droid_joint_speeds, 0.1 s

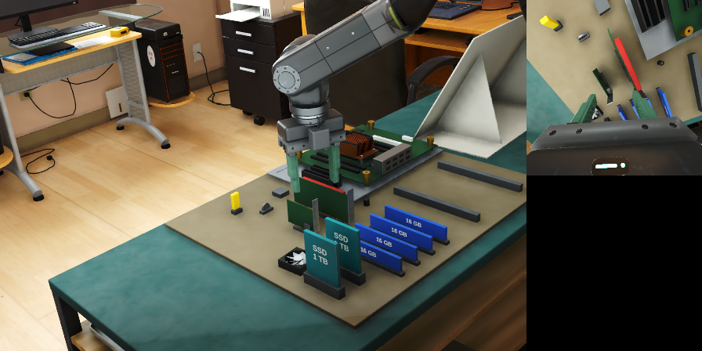R joints -25 40 79 0 61 49, 570 169 113, 0 0 -100, -40 -92 0, 66. Torso joints 475. Base. Camera -230 970 670, 69 -58 -43, -68 -73 -10

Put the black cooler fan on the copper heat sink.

[-0.34, -0.04, 0.06, 0.00, -0.04, -0.37, 0.40, 0.000, 0.000, 0.000, 0.00]
